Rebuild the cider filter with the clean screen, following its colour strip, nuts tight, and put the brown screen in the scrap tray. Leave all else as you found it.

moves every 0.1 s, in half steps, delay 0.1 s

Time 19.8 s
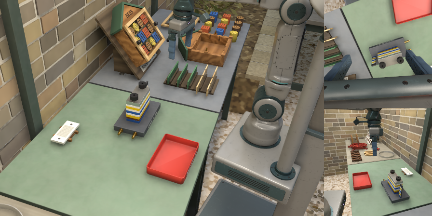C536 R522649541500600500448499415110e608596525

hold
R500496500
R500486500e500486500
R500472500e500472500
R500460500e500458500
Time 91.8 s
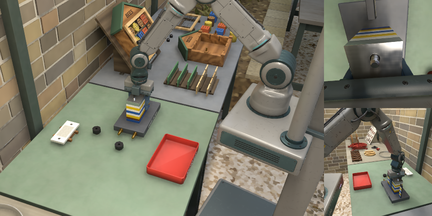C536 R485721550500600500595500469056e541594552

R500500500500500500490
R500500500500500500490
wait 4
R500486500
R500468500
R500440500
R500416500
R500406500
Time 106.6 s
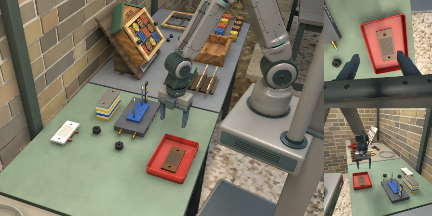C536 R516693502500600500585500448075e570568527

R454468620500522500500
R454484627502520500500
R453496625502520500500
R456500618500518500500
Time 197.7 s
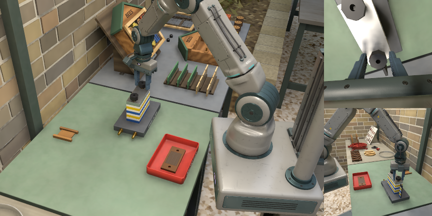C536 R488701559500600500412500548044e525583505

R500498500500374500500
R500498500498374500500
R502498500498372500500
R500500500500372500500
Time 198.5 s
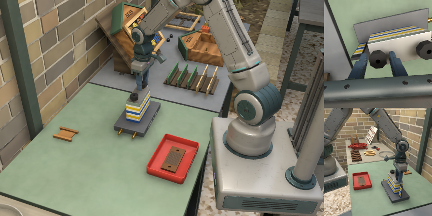C536 R488701559500600500480500402044e538582518

R500500500500374500500
R500500500498374500500
R500500500498374500500
R500500500500374502500
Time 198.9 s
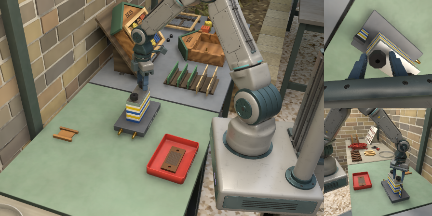C536 R488701559500600500553499415044e542583522

R500498500500374502500e534510535
R502500500500374500500
R500500502500374500500
R500500500500374500500
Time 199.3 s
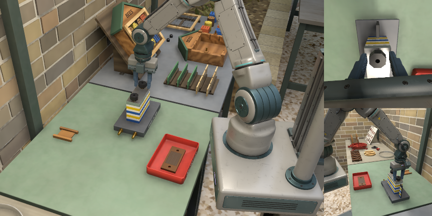C536 R488701559500600500600500497044e549585531

R500498498500374500500
R500498500500374500500
R500500500500374500500
R500500500500382502500e538530541
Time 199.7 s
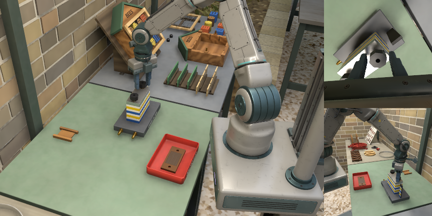C536 R488700559501600500574500567044e554588536

R502500500500422500500
R502500502500466500500
hold
hold
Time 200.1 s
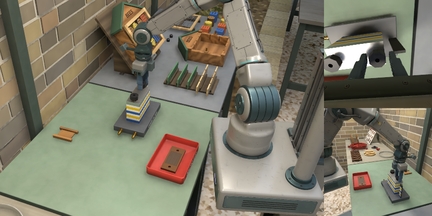C536 R488700559500600500536500593044e559592541

hold
R500500500500508500460
R500500498500520500460
R500500500500558500468
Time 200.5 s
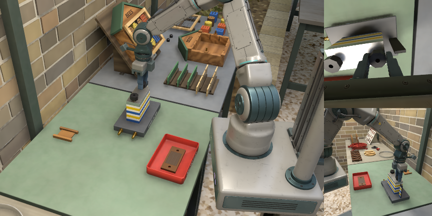C536 R488700559500600500539500592031e559592541

R500500500500598500500
R500500500500622500500
R500502500500626500500
R500502500500626500500
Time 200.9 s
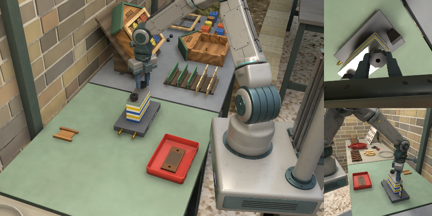C536 R488700559500600500587500549031e555589536

R500502500500626500500
R500502500500628500500e476486473
R500502500500628500500
R500502500500626500500
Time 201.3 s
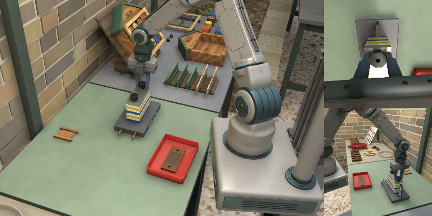C536 R488700559500600500593500464031e549585530

R502502500500626500500
R502502500500626500500
R502502500500626500500
R502502500500626500500
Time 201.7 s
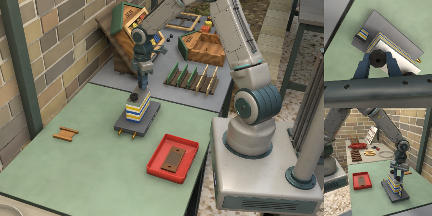C536 R488700559500600500522500402031e541582522

R502502500500628500500
R502504500500628500500
R502504500500626500500
R502504500500626500500
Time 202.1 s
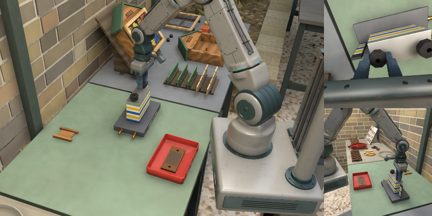C536 R488700559500600500447500415031e537582517

R502504498500626500500
R502504498500626500500
R502504498500626498500
R502504498500626498500e474506475
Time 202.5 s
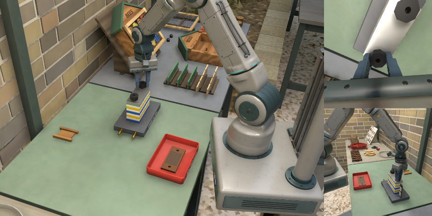C536 R488700559500600500400500497031e530582509

R502504498500628500500
R500504498500628498500
R500504498500626498500
R500506498500626498500
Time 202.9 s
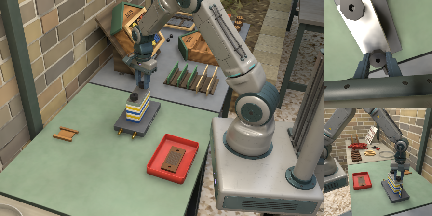C536 R488700559500600500426500567031e526583505

R500506498500626498500
R500506500500626498500
R500506500500626498500
R500506500500626498500
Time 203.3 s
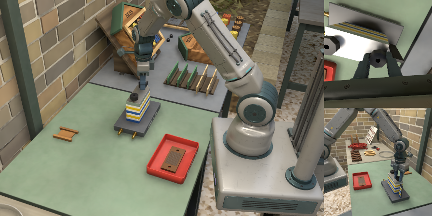C536 R488700559500600501515499599031e518586497

R500506500500626498500
R500506500500628498500
R500506500500620498500
R500506500498578498500
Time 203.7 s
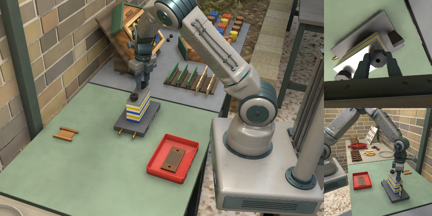C536 R488700559500600501579500561031e513589492

R500506502498532498500
hold
hold
R500506502500492500513
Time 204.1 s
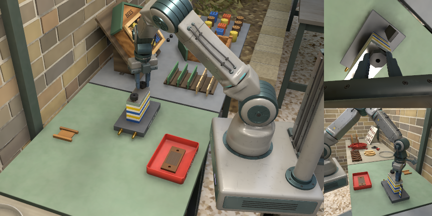C536 R488700559500600500592500540031e510592490

R500506502500480500500
R500506500498442498500
R500500498498402498500
R500500498498378500500
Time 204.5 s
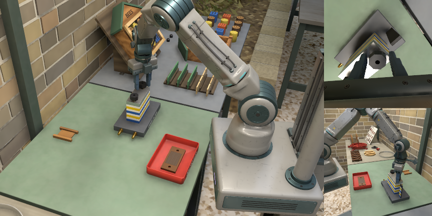C536 R488701559500600500579500562044e511591491

R500500500500372502500
R502500500500372502500
R500498500500372500500
R500498500500374500500
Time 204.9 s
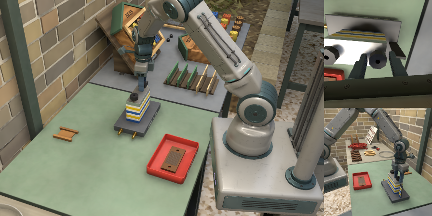C536 R488701559500600500491500600044e519586499

R500498500498374500500
R502500500498374500500
R500500500498374500500
R500500498500374502500
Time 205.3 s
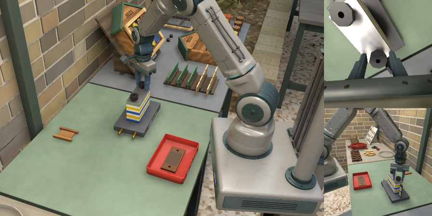C536 R488701559500600500418500557044e525583505

R500500498500374502500
R500498500500374500500
R500500500500374500500
R500500500500372500500
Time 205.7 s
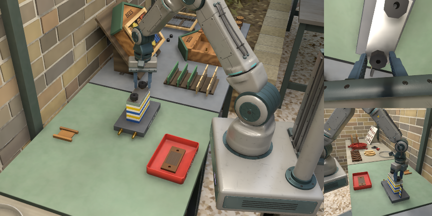C536 R488701559500600500403500474044e530582510

R502500500500372500500
R500498500500374500500
R500500500498374500500
R500500500500374500500
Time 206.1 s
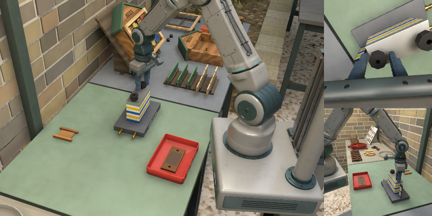C536 R488701559500600500449500414044e535582515

R500500500500374500500
R500500500500374500500
R500500500500374500500
R500500500500374500500e535508537
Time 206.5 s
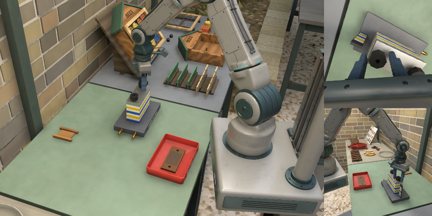C536 R488701559500600500534500406044e540582521

R500498500500374500500
R500498502500374500500
R502500500500374500500
R500500498500374500500
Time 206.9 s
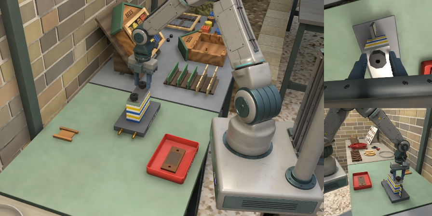C536 R488701559500600500597500476044e548585529

R500500500500374500500
R500500500500374500500
R500500500500374500500
R502500500498374500500
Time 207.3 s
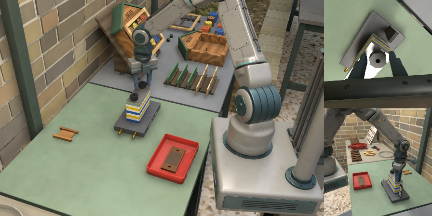C536 R488701559500600500587500550044e552587534

R500500500498382500500e536530541
R500500502500422500500
R500500500500466500500
hold
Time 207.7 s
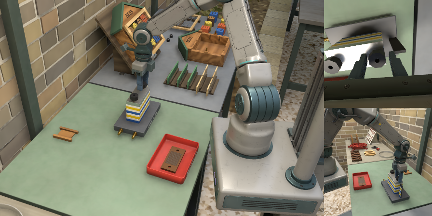C536 R488701559500600500537500593044e558592541

hold
hold
R500500500500508500460
R500500500500520500460
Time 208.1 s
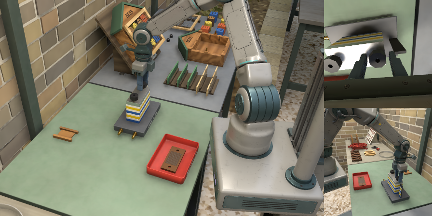C536 R488701559500600500537500593044e558592541

R500500500500558500460
R500500498500598500500
R500500498500624500500e475478469
R500500500500628500467
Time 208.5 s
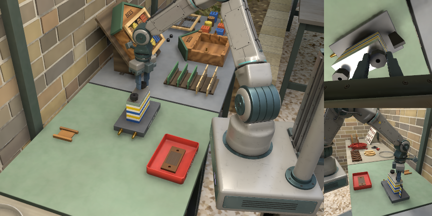C536 R488701559500600499575500566033e556590538

R500500500500628500500
R500500500500628498500
R500500500500630498500
R500502500500630498500
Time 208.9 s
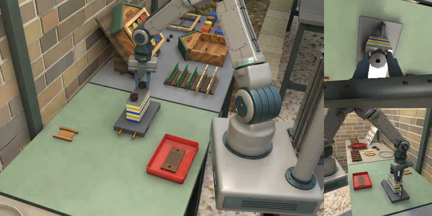C536 R488701559500600500599500483033e550586532

R502502500500630498500
R502502500500628498500
R502502500500628498500
R502502500500628498500
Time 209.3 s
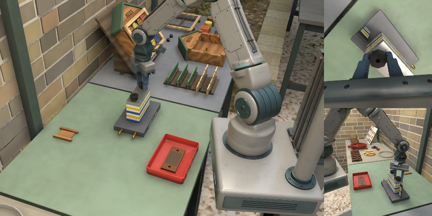C536 R488701559499600500549501413033e544583524

R502502500498630498500
R502502500498628498500
R502502500498628498500
R502502500498628498500e474500477
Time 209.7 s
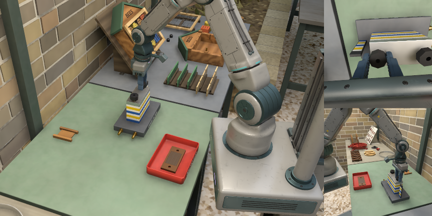C536 R488701559500600501453500412033e536582516

R502502500498630500500
R502502498498630500500
R502504498498630500500
R502504498498628500500
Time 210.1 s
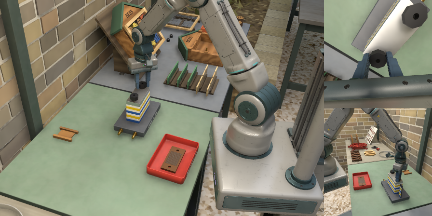C536 R488701559500600501404500471033e532582512

R500504498498628500500
R500504500498630500500
R500504500500630498500
R500504500500630498500
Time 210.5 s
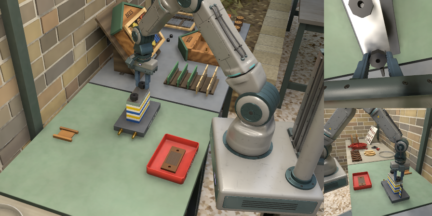C536 R488701559500600500424500565033e525583504

R500504500500630498500e472512473
R500504500500628498500
R500504500500628498500
R500504500500622498500
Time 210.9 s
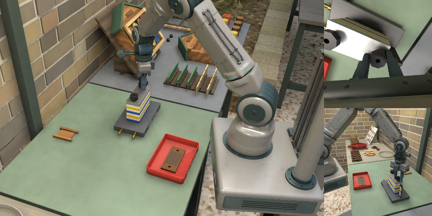C536 R488701559500600500491499600033e521585500

R500504500500580498500
R500504500500534498500
hold
hold
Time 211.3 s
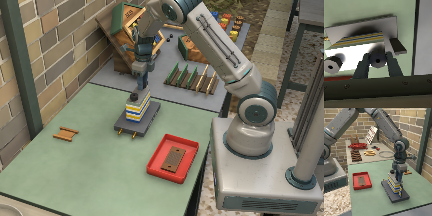C536 R488701559500600500537500593033e516587496

R500504500500500500513
hold
hold
hold
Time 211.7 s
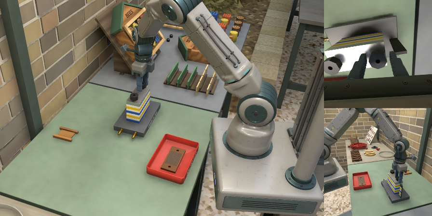C536 R488701559500600500537500593046e516587496

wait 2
R500480500500498500500
R502460498500494500500
R503452495500480500500
R506458490500464500540
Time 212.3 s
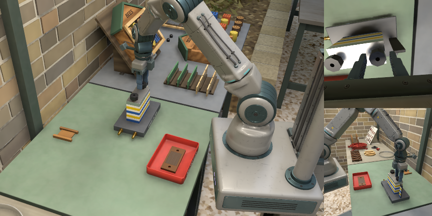C536 R488696559500600500535500594046e519584494

R509464484498440500540
R513466477498418500540
R516468470500398500529
R519472465500386500500
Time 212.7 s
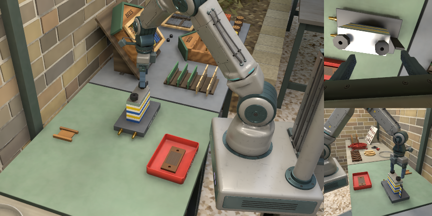C536 R490690556500600500498500600091e525579494

R520476459500378500500
R522478460500376500500
R522480458500376500500
R524482458500378500500
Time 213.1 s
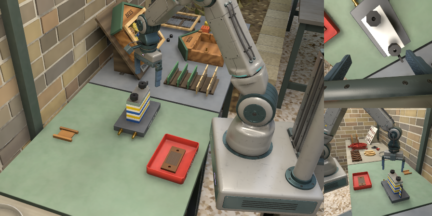C536 R494684548500600500419500559110e538571492

R522484458498380500500
R522486460498384500500
R519488465500398500500
R516492472500416500500
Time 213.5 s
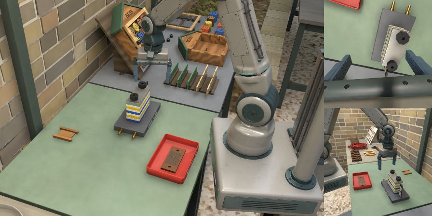C536 R499681539500600500402500481110e548566490

R512494479500438498500
R507496486500458498500
R504498491500478500500
hold
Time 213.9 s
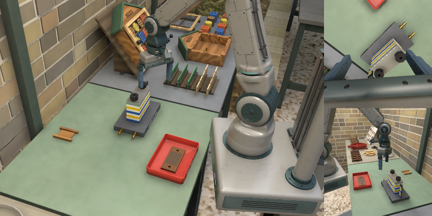C536 R501680535500600500417500444110e551565489

hold
hold
hold
hold
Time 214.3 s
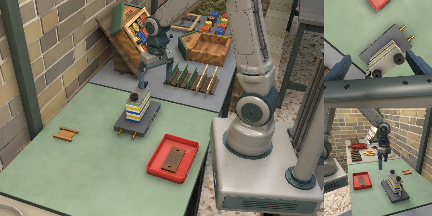C536 R501680535500600500418500443110e551565489

hold
hold
hold
hold
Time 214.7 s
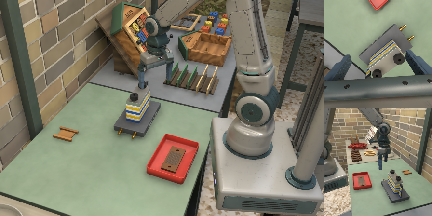C536 R501680535500600500418500443110e551565489

hold
hold
hold
hold
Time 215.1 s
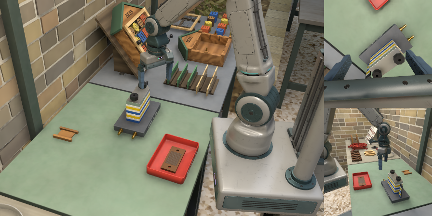C536 R501680535500600500418500443110e551565489

done
